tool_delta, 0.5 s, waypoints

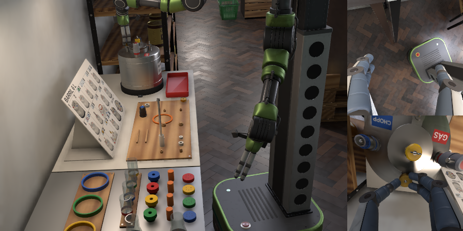R -278 617 1977, 2 100 -7, 28 -8 -96, 14, tips 0 -17 143, 12 15 146, -12 13 145. L 207 856 1219, -26 94 22, 36 -12 93, 126, tips 0 75 145, 12 -74 147, -12 -74 147. Base. Camera 868, -3 47 88, 100 6 0

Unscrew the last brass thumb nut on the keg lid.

R501500499501504434486t500533481i500470485m500474485 L500500500 B500500500
